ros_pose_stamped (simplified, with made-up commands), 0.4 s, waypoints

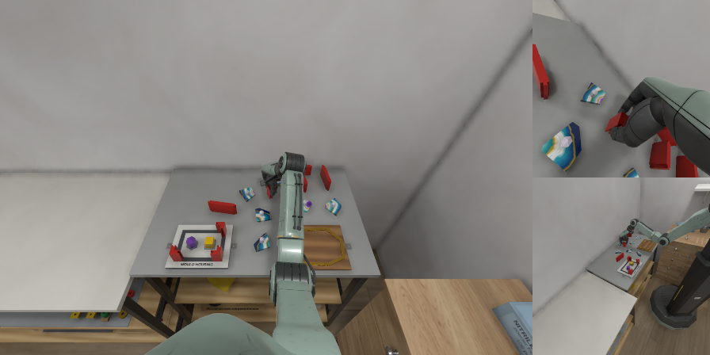R 447 588 74, 0 0 -100, 19 98 0, 15, tips 19 31 148, 21 78 150, 8 52 84, -14 48 75. Base. Head 56 45. Camera 76 68 778, 40 59 -71, 83 -56 0
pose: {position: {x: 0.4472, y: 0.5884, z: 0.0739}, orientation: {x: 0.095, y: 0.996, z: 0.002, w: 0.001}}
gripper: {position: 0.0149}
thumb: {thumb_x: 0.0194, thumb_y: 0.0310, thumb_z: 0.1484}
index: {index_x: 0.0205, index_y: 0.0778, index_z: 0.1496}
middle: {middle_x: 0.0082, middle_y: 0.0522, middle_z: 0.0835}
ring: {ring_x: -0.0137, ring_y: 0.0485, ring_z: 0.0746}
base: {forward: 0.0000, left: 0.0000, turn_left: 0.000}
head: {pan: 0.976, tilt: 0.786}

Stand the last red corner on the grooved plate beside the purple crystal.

pose: {position: {x: 0.3771, y: 0.5969, z: 0.1262}, orientation: {x: 0.132, y: 0.991, z: -0.016, w: 0.011}}
gripper: {position: 0.0001}
thumb: {thumb_x: 0.0204, thumb_y: 0.0425, thumb_z: 0.1460}
index: {index_x: 0.0217, index_y: 0.0679, index_z: 0.1469}
middle: {middle_x: 0.0083, middle_y: 0.0522, middle_z: 0.0782}
ring: {ring_x: -0.0137, ring_y: 0.0494, ring_z: 0.0705}
